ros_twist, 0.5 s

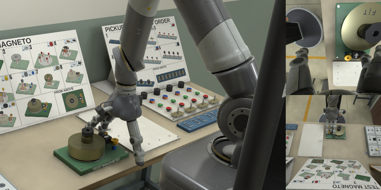R 465 -15 56, -2 1 -100, 100 -7 -2, 152, tips 0 -93 176, 30 125 157, 0 96 175, -30 124 157. Camera -412 871 778, 62 -68 -40, -70 -71 11

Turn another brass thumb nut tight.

twist: {linear: {x: 0.004, y: 0.012, z: -0.002}, angular: {x: 0.00, y: 0.00, z: 0.00}}
gripper: {position: 0.150}
thumb: {thumb_x: 0.000, thumb_y: 0.000, thumb_z: 0.000}
index: {index_x: 0.000, index_y: 0.000, index_z: 0.000}
middle: {middle_x: 0.000, middle_y: -0.012, middle_z: 0.005}
ring: {ring_x: 0.000, ring_y: 0.000, ring_z: 0.000}
